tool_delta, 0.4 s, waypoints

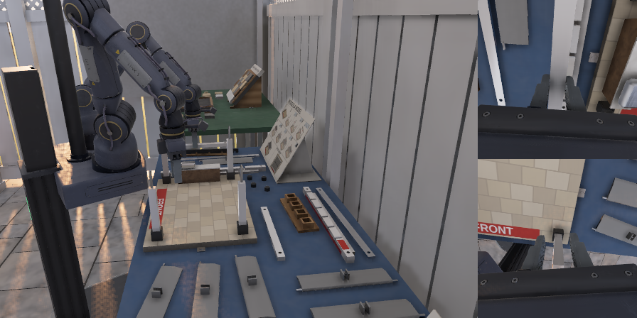R -190 430 1009, 0 100 0, 33 0 -95, 35. L -201 517 1559, 1 100 0, 10 0 -100, 21. Base. Camera 1428, -1 35 94, 100 2 0

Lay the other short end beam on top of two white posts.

R621489513500500448500 L507556398500500502479 B500500500
